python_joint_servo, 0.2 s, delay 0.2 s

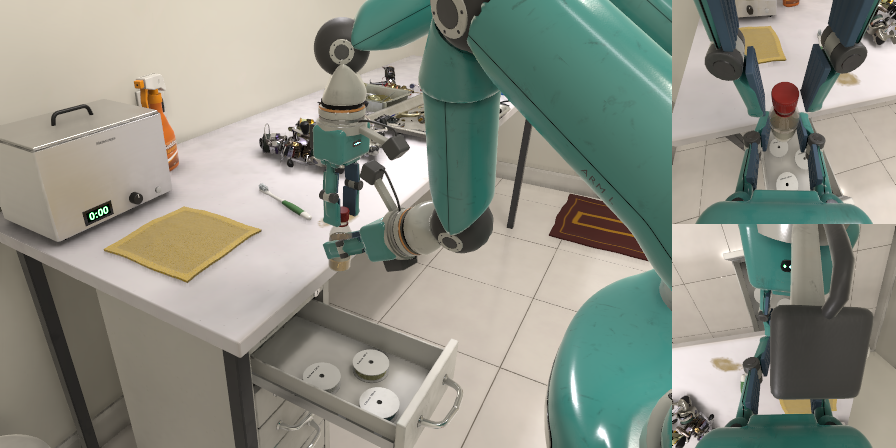R joints -19 50 76 -21 63 -142, 559 -48 375, 0 0 -100, 12 99 0, 33. L joints -28 57 122 -155 56 156, 556 -49 316, 84 -22 -50, -26 -97 0, 33. Torso joints 499. Camera 199 549 724, 46 -75 -47, -85 -53 0
right.servo_j([-0.339, 0.870, 1.334, -0.370, 1.092, -2.483])
right.gripper.move(0.033)
left.servo_j([-0.484, 0.993, 2.134, -2.700, 0.980, 2.723])
left.gripper.move(0.033)
torso.move(0.499)

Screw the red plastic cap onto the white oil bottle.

right.servo_j([-0.341, 0.871, 1.334, -0.374, 1.091, -2.654])
right.gripper.move(0.012)
left.gripper.move(0.023)
